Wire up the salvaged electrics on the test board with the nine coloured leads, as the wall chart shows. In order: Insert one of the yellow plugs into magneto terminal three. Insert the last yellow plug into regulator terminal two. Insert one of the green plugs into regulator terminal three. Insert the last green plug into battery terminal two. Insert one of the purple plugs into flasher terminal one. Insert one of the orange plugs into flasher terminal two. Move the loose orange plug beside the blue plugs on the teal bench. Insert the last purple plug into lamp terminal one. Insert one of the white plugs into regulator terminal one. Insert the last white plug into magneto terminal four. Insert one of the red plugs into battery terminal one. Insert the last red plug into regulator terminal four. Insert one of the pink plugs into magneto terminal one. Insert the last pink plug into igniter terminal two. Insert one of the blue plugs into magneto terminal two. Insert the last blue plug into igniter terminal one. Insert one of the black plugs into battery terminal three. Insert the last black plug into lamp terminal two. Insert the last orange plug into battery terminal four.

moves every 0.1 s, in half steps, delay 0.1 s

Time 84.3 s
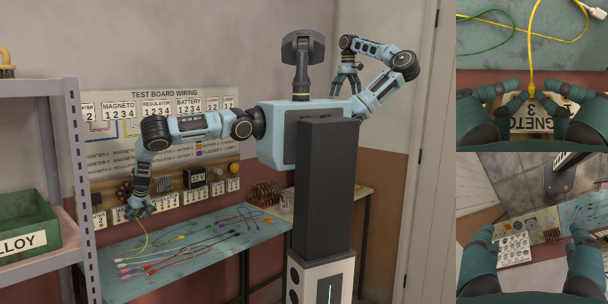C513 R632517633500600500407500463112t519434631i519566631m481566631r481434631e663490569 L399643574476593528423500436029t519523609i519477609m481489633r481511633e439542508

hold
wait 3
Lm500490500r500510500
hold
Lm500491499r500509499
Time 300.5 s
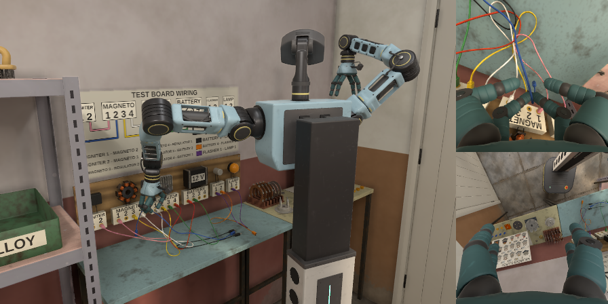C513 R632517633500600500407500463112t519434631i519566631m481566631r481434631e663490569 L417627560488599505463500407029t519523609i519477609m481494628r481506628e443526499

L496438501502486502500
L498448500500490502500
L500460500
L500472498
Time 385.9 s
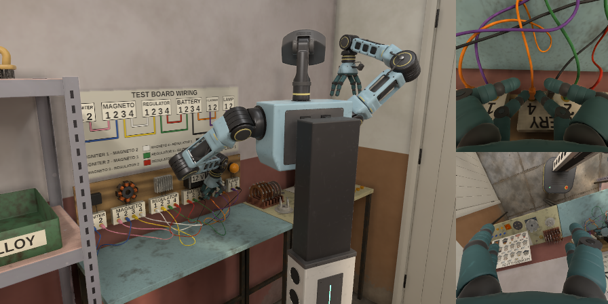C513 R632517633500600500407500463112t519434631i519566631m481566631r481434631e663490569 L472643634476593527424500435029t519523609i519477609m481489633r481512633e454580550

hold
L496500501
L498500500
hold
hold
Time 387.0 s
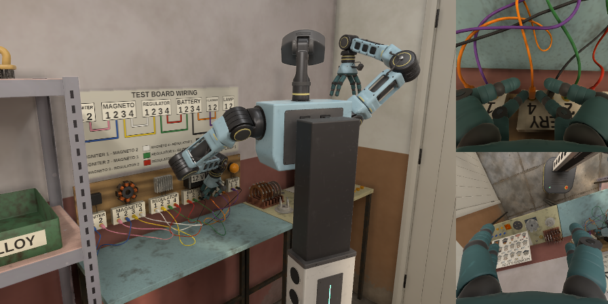C513 R632517633500600500407500463112t519434631i519566631m481566631r481434631e663490569 L472643634476593528424500435029t519523609i519477609m481483633r481517633e454580550

Lm500500499r500502499
Lm500502500r500500499
Lr500498499
Lr500496500
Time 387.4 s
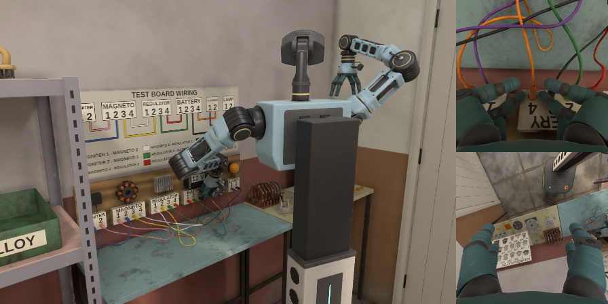C513 R632517633500600500407500463112t519434631i519566631m481566631r481434631e663490569 L472643634476593528424500435029t519523609i519477609m481481632r481519632e454579550

Lr500495501
L500500498r500499501
Lr500501500
Lm500500499r500503499
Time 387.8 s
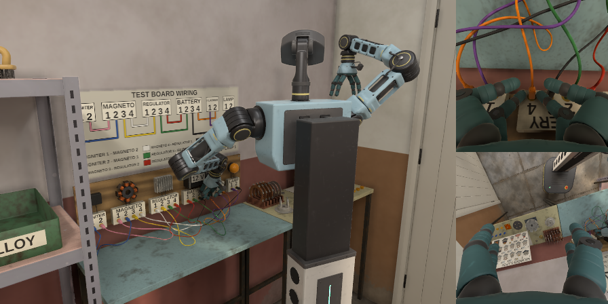C513 R632517633500600500407500463112t519434631i519566631m481566631r481434631e663490569 L472643634476593527424500435029t519523609i519477609m481482632r481516632e454580550

hold
hold
L505488491
L510476483e489488495
L520454466
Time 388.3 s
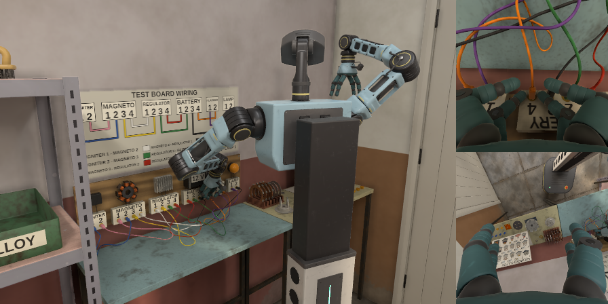C513 R632517633500600500407500463112t519434631i519566631m481566631r481434631e663490569 L472642633476593527424500435029t519523609i519477609m481482631r481518631e453579549

L522438450
L501432426500502500500
L470436407502502502500
L437444397504502502500
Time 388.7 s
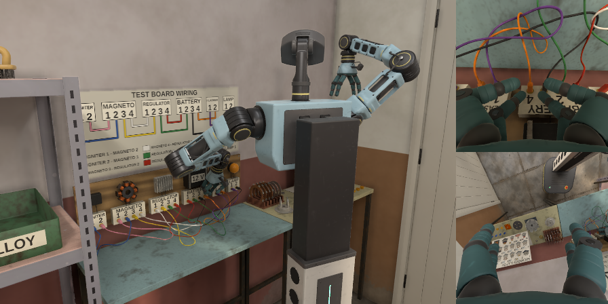C513 R632517633500600500407500463112t519434631i519566631m481566631r481434631e663490569 L475634627476593528424500435029t519523609i519477609m481482631r481518631e450576546

L417452393503502504500
L409458394503502504500
L408462398503502504500
L417466409504502502500
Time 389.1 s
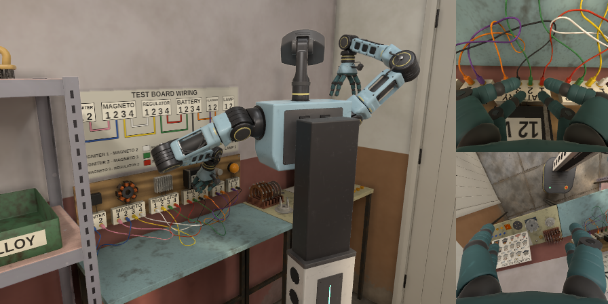C513 R632517633500600500407500463112t519434631i519566631m481566631r481434631e663490569 L462626609475592531423500436029t519523609i519477609m481482631r481518631e440561523

L429470422504502502500
L447476443
L463484459
L477490475
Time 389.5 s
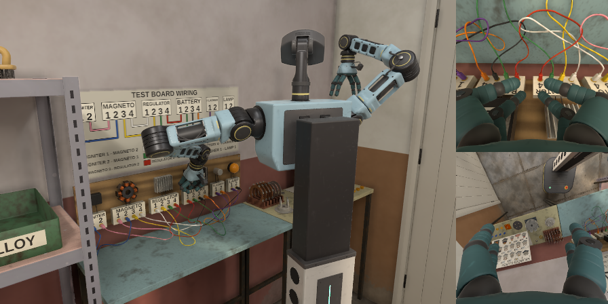C513 R632517633500600500407500463112t519434631i519566631m481566631r481434631e663490569 L451621598474591533422501437029t519523609i519477609m481482631r481518631e438546512

hold
hold
hold
hold
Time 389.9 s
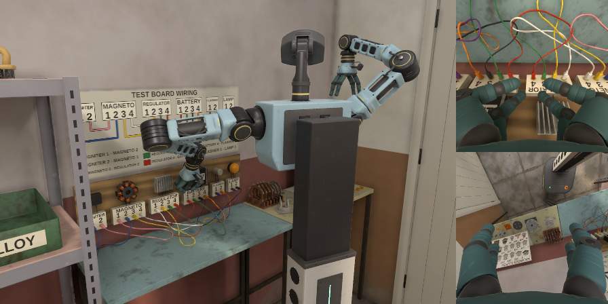C513 R632517633500600500407500463112t519434631i519566631m481566631r481434631e663490569 L449620596474591533422501437029t519523609i519477609m481482631r481518631e438544510

hold
hold
hold
L502500498
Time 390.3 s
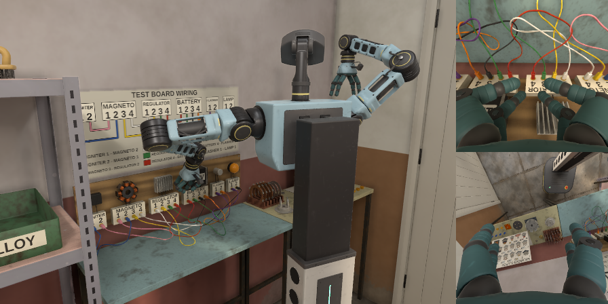C513 R632517633500600500407500463112t519434631i519566631m481566631r481434631e663490569 L449620596474591533422500437029t519523609i519477609m481482631r481518631e438544510

hold
hold
hold
hold
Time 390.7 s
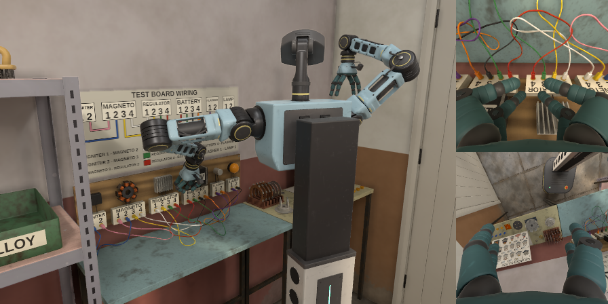C513 R632517633500600500407500463112t519434631i519566631m481566631r481434631e663490569 L449621596474591533422500437029t519523609i519477609m481482631r481518631e438544510

done
